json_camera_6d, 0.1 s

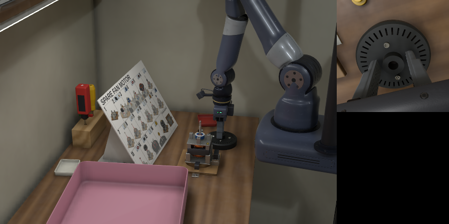R 193 76 1956, 0 91 41, 20 -40 89, 41. Base. Camera 912, 0 -91 -41
{"arm": {"position": [0.193, 0.076, 1.956], "rotation": [-0.981, -0.081, 0.178, 0.196, -0.401, 0.895], "gripper": 0.041}, "base": [0.000, 0.000, 0.000]}

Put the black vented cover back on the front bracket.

{"arm": {"position": [0.193, 0.077, 1.956], "rotation": [-0.981, -0.080, 0.179, 0.196, -0.401, 0.895], "gripper": 0.002}, "base": [0.000, 0.000, 0.000]}
